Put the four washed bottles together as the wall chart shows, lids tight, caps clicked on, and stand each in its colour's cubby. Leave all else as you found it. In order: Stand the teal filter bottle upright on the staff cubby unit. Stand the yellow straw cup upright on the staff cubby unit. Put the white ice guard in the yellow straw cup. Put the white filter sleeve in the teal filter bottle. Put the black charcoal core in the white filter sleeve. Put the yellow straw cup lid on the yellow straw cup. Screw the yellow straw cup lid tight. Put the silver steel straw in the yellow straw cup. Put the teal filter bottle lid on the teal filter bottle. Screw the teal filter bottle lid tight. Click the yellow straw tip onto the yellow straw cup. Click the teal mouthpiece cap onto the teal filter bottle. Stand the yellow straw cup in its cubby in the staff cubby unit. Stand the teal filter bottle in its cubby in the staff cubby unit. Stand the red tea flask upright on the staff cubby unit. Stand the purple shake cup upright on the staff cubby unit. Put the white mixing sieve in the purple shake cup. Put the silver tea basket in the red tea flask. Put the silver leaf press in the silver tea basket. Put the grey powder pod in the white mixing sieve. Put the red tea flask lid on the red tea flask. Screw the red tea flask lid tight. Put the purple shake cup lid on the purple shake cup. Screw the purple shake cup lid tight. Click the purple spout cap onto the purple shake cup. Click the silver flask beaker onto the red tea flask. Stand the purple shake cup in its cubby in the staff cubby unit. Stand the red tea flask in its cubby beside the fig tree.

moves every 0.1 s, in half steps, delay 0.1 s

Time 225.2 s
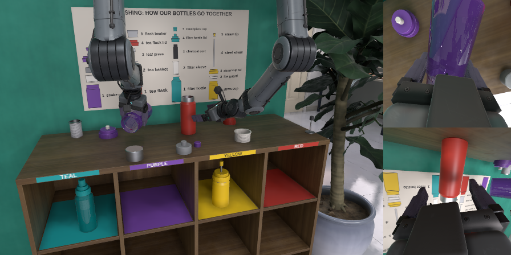C519 R514588554442536573439541432094e572515447 L442587529493587549590527465080e448516415

R553486482519476416500 L513462512526578547500e410478467
R551486487517470417500 L516466511527576551500e419478477
R548488491514462421500 L517472513529572558500e432482489
R546492492511456422500 L517476519528566564500
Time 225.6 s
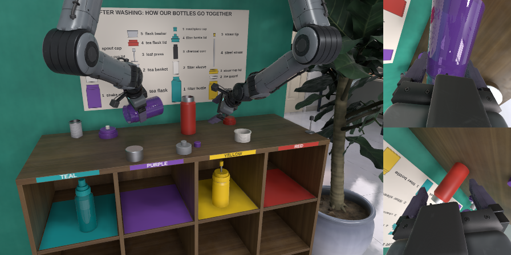C519 R525585550455559567494573432094e584510442 L445579532495572569539565435080e430512410

R548500493509452424500 L522484527527562568500
R548508493506448427500 L524488532528558572500
R550516491502442432500 L527498537524554577500
R551524487497438435500 L531506544523550581500
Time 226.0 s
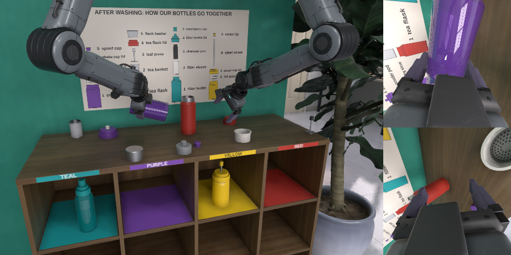C519 R536587548469577555559561447094e597509447 L450577538494554584469579447080e424513416

R554532486492436438500 L534514551523544583500
R552536485489434441500 L531522554520540586500
R554538484484432446500 L531530561517536588500
R550536483480434453500e542494574 L530536562515530587500
